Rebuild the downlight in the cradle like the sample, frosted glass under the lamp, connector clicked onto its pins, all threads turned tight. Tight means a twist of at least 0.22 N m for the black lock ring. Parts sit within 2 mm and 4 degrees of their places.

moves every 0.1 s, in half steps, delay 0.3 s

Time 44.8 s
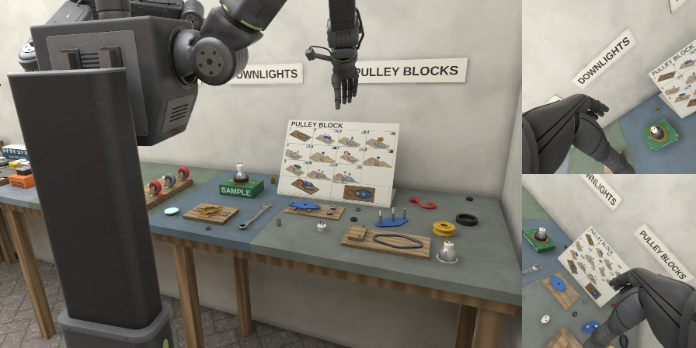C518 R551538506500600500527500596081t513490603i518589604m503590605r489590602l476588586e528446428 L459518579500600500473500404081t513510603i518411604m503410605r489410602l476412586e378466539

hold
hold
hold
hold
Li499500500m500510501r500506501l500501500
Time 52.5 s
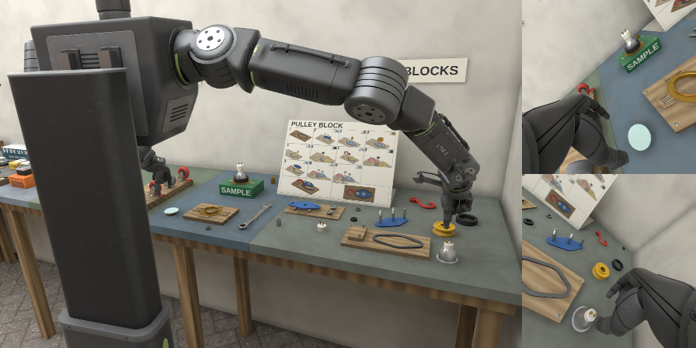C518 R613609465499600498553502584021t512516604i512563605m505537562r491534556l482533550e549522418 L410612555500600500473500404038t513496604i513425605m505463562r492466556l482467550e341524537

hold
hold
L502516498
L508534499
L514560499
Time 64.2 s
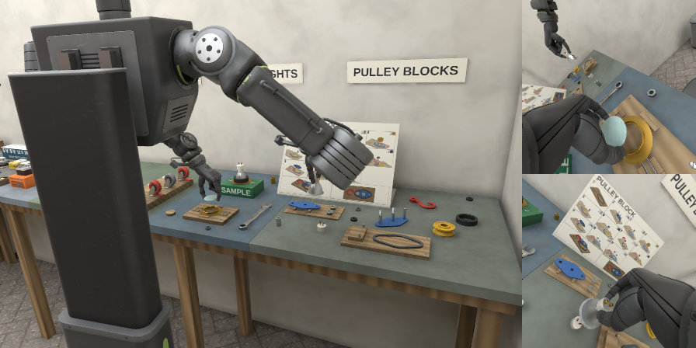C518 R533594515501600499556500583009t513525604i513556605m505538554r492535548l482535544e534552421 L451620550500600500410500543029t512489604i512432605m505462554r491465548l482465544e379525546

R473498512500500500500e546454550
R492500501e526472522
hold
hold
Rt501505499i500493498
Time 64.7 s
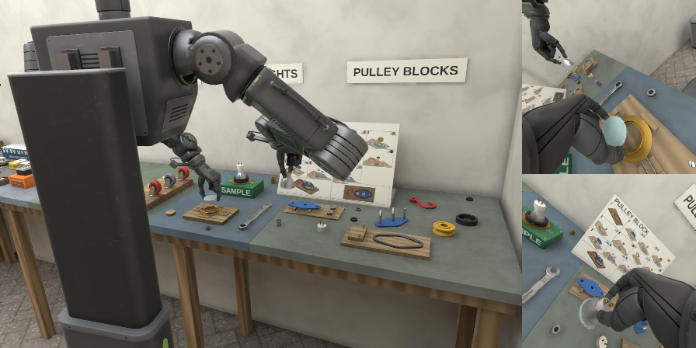C518 R515593526501600500555499583009t513525604i513556605m505538554r492535548l482535544e539552439 L451620550500600500410500543029t512489604i512432605m505462554r491465548l482465544e379525546

hold
L494508496
L491522487
L489532483t499492500i501508500
L491536485
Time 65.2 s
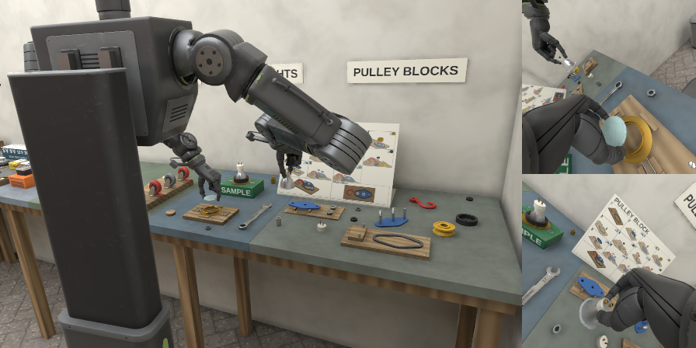C518 R515593526500600500555500583009t513525604i513555605m505538554r492535548l482535544e540551440 L451620550500600500410500543029t512489604i512432605m505462554r491465548l482465544e379525546

L495532492
L496526496
L498516498
hold
Lt502492499
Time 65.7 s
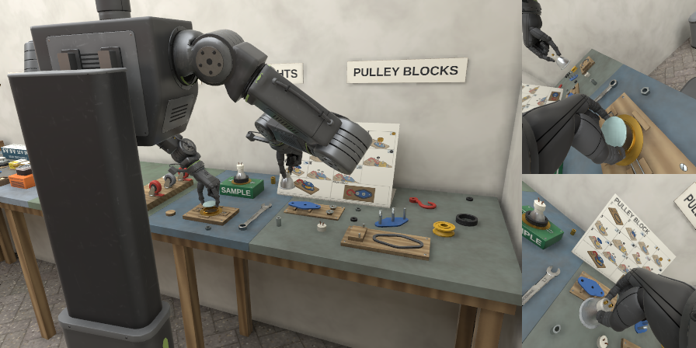C518 R515593526500600500555500583009t513525604i513555605m505538554r492535548l482535544e540550440 L449625548500600499410500543029t511489605i513432606m505462554r491465548l482465544e379529545

hold
hold
Li501507499
Lt500496500i500503500
R494498500e504496506 Lt499500500i500499500
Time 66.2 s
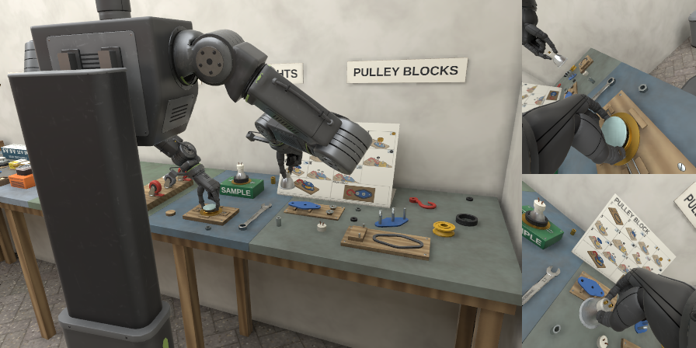C518 R515593526500600500555500583009t513525604i513555605m505538554r492535548l482535544e540551440 L449627547500600500410500543029t512489605i513432606m505462554r491465548l482465544e379531544

R478500504e523470534 Lt500501500
R459500511e543438570 Lt500502500i500499500
R445500516500500502500e552408606 L498490498t500502500i500498500
R439502515e546390630 L498480500t500503500i500497500
R439504515e531384643 L498470500t500505500i500495500m500501503r500500501l500501502
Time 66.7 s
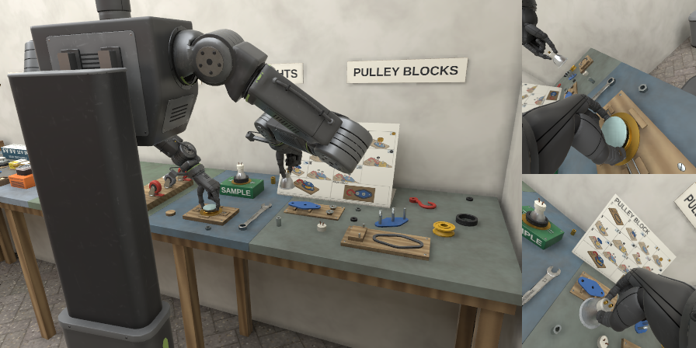C518 R514593526500600500555500583009t513525604i513555605m505538554r492535548l482535544e541550441 L449627547500600500410500543031t512491605i513431606m505462554r491465548l482465544e379531544

R435504515e507378659 L496458500t501504500m500500505r501502503l501502503
R416504521e471372690 L496432502m500501506r500501505l500501505
R397502528e429372709 L491406507m500500505
R381502535498500496500e389382712 L471396536r500500503l500500503
R368502542e356410691 L448400570
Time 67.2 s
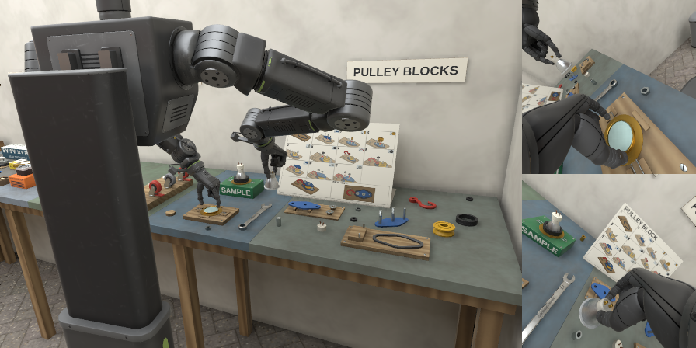C518 R502594530499600501555500584009t513524604i513555605m505538554r492535548l482535544e548531465 L450624548500600500410500543038t512495605i513426606m505463557r491465549l482466545e379528545

R358504543t499506499e339436662 L428422603500500500500r500500502
R350506544e333464629 L416446622
R348514542e336492599 L412466627
R352528540e344516574 L416478622
R379554531500500500500e372544546 L430484601
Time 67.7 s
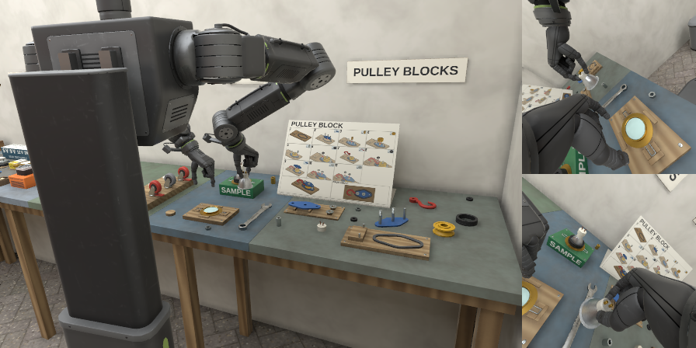C518 R479595537499600500555500584009t513524604i513555605m505538554r492535548l482535544e529512503 L444606556500600500410500543040t513496605i513425606m505463562r492466554l482467549e371515548

R414578521e400562524 L448488574
R453582510 L468492544
R480572502
R494548498
hold
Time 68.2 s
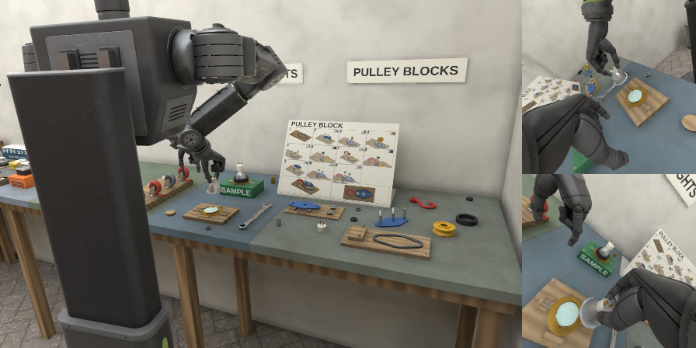C518 R453603545501600499555500583009t512524604i513555605m505538554r492535548l482535544e501515517 L429602579501600500410501543040t513496605i513425606m505463562r491466555l482467550e365517547

hold
Rt501507498
hold
hold
hold
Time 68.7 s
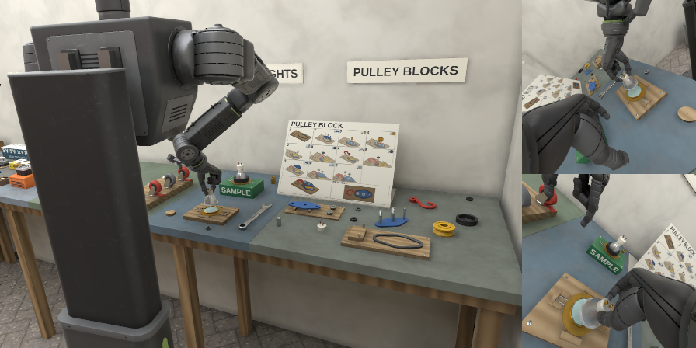C518 R450612546500600500555500583009t512524604i513555605m505538554r492535548l482535544e496522517 L427601582500600500410500543040t513496605i513425606m505463562r491466555l482467550e366518547

hold
R504500496 L504498496
hold
hold
hold
hold
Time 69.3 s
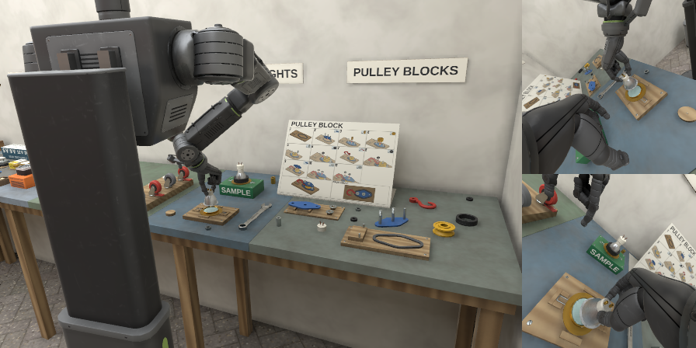C518 R451613546500600500555500583009t512525604i513555605m505538554r492535548l482535544e496522517 L427601582500600500410500543040t513496605i513425606m505463562r491466555l482467550e366518547

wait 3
R497512508
R495524514500502500500
R493530513
R495530510
R500524504
R502520500
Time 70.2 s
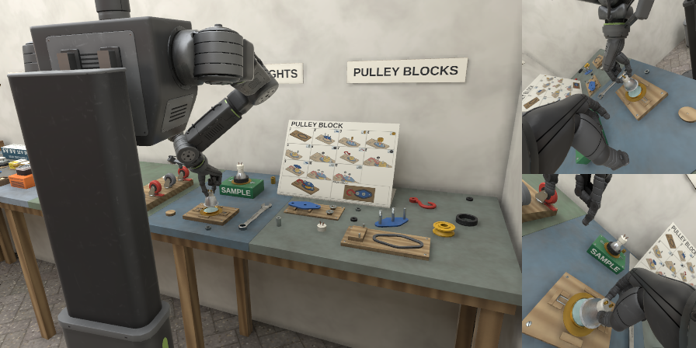C518 R450614546500600500555500583009t512525604i513555605m505538554r492535548l482535544e496524517 L427601582500600500410500543040t513496605i513425606m505463562r491466555l482467550e366518547

hold
hold
hold
R500500498
hold
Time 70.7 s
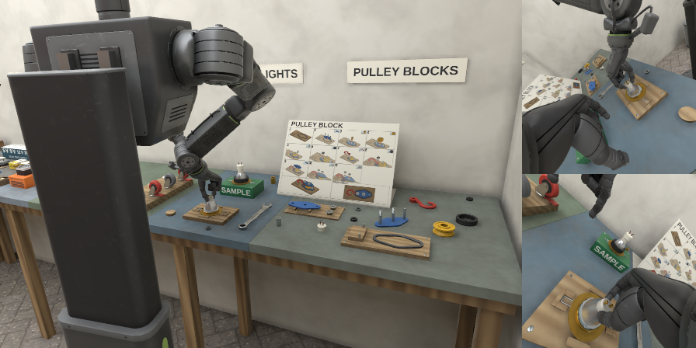C518 R450619548500600500556500583009t512525604i513555605m505538554r492535548l482535544e494528516 L427601582500600500410500543040t513496605i513425606m505463562r491466555l482467550e366518547

hold
Rt501505499i501495499 L495484492
Rt500502500i500498500 L485470487
Rt500499500i500501500 L470446480
R500496498t500499500i500501500 L456428474
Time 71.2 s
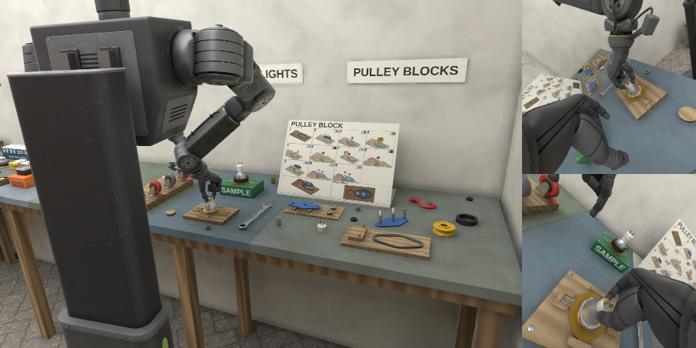C518 R450620548500600500556500583009t512525604i513555605m505538554r492535548l482535544e493528516 L427601582500600500410500543040t513496605i513425606m505463562r491466555l482467550e366518547

R498480494t500498500i500502500e502484504 L446416470
R495460492502500500500t500498500i500503500e505470508 L446414470
R493430487t500494500i500506500m500500501r500500501l500500501e513452511 L454426472
R489410483t500492500i500507500m500499504r500500503l500498502e513440513 L466442477
R491410483t500493500i500506500m500500505r500499503l500499502e515438511 L479464484
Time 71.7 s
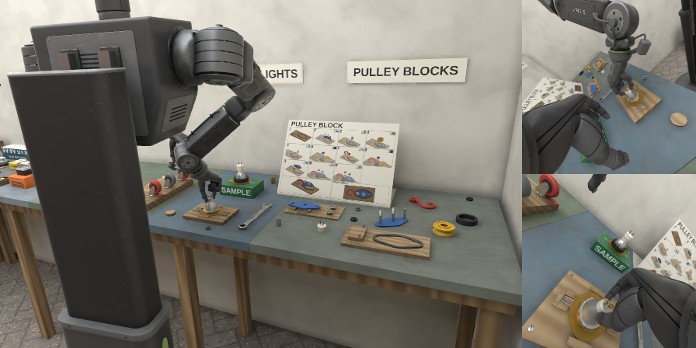C518 R450619548500600500556500583012t512523604i513557605m505538554r492535548l482535544e494527516 L421592579500600501410500543040t513496605i513425606m505463562r491466555l482467550e356509546

R493424485m500500505r500498503l501498503e505442510
R497452490m500500504r500498503e504462506
Rl501499502e500476504
Rm500499502r500500502
R500496496m500500501l500500502
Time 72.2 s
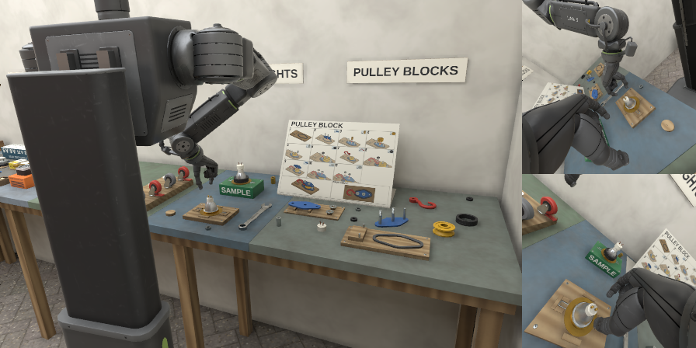C518 R448604546500600501556499583024t512514605i513565605m505537559r492534551l482533546e496517518 L414581575500600500410500543040t513496605i513425606m505463562r491466555l482467550e347502543

Rr500500501
Rr500500501
hold
Rr500501501 B502498496
B505496488
L504498498 B508493479
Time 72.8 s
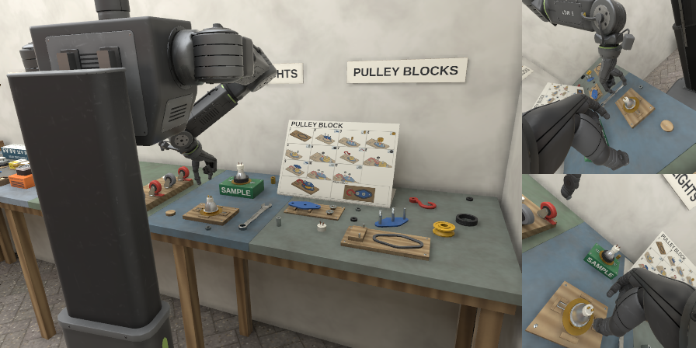C518 R447601545500600500556499583025t512514604i513565605m505537562r492533554l482532549e495514519 L414581575500600500410500543040t513496605i513425606m505463562r491466555l482467550e347502543

R506500500500500502500 B511489471
B514486463
B518483455
B520481448
B522478441
